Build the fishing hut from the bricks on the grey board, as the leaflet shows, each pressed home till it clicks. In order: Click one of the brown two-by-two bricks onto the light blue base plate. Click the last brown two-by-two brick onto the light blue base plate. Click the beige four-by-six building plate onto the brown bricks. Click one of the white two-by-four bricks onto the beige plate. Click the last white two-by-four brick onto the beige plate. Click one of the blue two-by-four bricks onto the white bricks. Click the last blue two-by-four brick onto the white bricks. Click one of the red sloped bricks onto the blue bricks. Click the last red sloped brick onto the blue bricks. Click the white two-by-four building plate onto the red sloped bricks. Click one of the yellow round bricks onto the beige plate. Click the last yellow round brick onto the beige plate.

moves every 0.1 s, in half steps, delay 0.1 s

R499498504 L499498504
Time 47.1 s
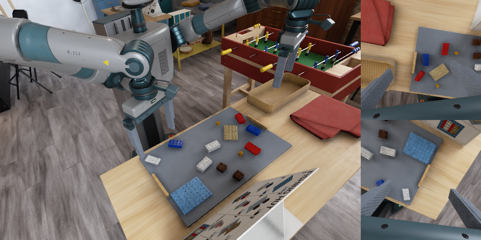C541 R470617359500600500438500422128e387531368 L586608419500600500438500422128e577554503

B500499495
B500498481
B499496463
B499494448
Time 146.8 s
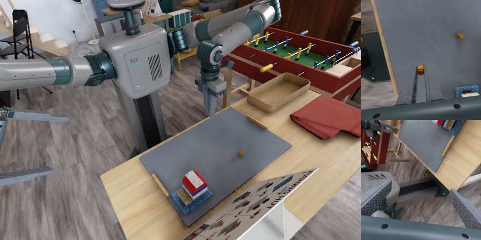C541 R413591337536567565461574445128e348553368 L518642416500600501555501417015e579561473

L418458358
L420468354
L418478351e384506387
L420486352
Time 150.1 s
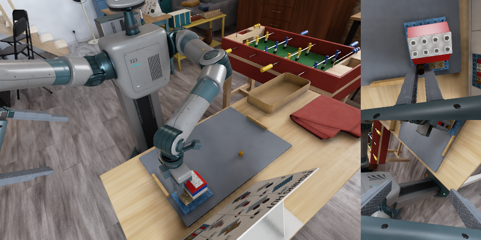C541 R413591337536567565461574445128e348553368 L481672347499600500555501417015e523589420

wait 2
L501496504
L501492504
hold
L499496502
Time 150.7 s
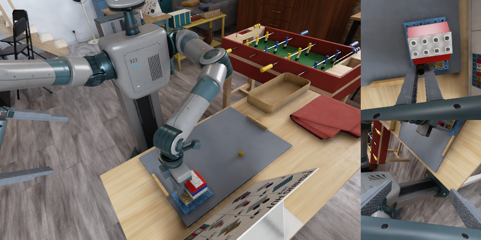C541 R413591337536567565461574445128e348553368 L481672347500600500555500417015e524588420

L499502504
L499508502
L501514503
L501516503
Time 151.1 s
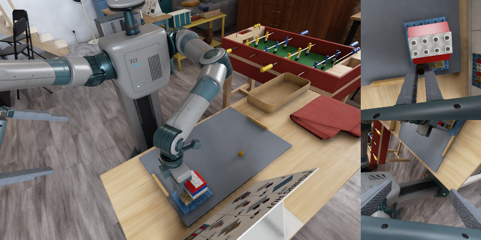C541 R413591337536567565461574445128e348553368 L481672347500600500555500417015e523588420

L501518503
hold
L501510503
L501504503
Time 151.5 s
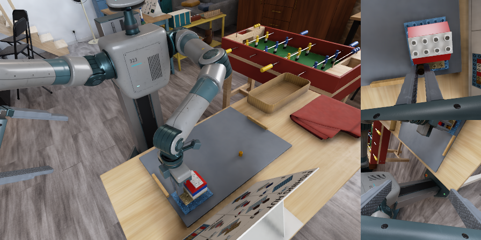C541 R413591337536567564461574445128e348553368 L481672347500600500555500417015e523588420

L501502503
hold
hold
L501496503
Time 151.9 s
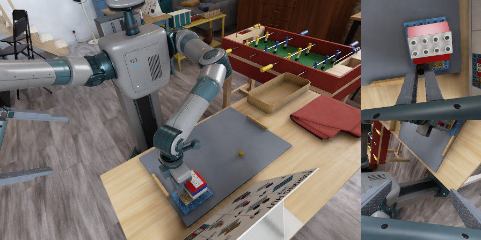C541 R413591337536567565461574445128e348553368 L481672347500600500555500417015e523588420

L501492503
hold
L501496504
L501502504
L501506504
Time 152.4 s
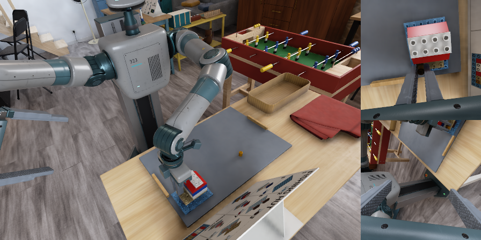C541 R413591337536567565461574445128e348553368 L481672347500600500555500417015e524587420

L501512503
L499516502
L499518502
hold
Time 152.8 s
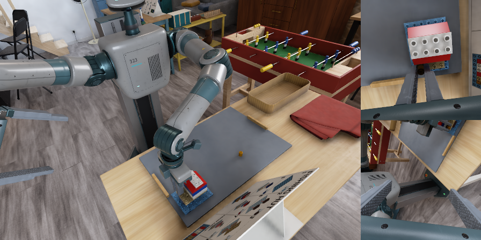C541 R413590337536567564461574445128e348553368 L481672347500600500555500417015e523588420

L499510502
L499504502
L501502503
hold
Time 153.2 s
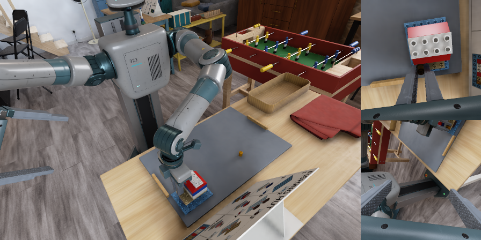C541 R413591337536567565461574445128e348553368 L481672347500600500555500417015e523588420

hold
hold
L499500504
hold
hold
